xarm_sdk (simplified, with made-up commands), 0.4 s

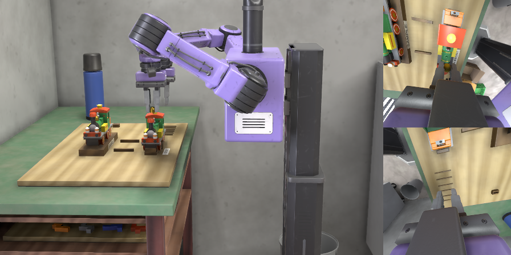R 382 -274 143, 1 0 -100, 100 4 1, 22. L 378 -53 161, -1 1 -100, -100 -3 1, 17. Base. Camera 50 1684 526, 11 -96 -24, -99 -11 -2
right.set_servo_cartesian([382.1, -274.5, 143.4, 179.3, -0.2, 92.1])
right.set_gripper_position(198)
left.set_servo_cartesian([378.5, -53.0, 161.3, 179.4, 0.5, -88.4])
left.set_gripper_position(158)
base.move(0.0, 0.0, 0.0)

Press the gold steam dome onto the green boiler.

right.set_servo_cartesian([381.6, -304.0, 142.1, 179.4, 0.3, 92.1])
left.set_servo_cartesian([381.0, -58.0, 122.6, 179.7, 0.1, -88.4])
left.set_gripper_position(0)
